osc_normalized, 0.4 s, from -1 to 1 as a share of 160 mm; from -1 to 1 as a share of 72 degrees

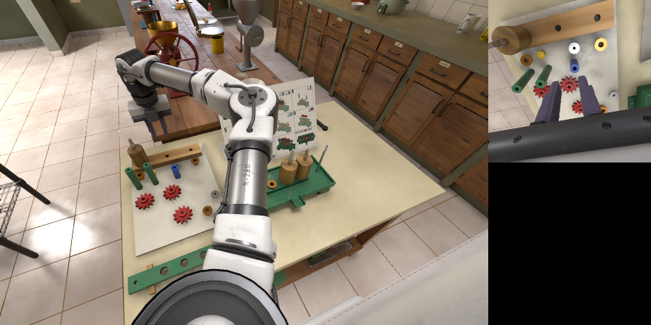R 850 30 217, 0 0 -100, 0 -100 0, 26. Base. Head -22 49. Camera 243 -29 681, 61 -25 -75, -37 -93 0

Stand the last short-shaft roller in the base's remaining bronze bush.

[0.301, 0.465, -0.071, 0.003, -0.004, -0.008, 0.52, 0.000, 0.000, 0.000, 0.000, 0.000]
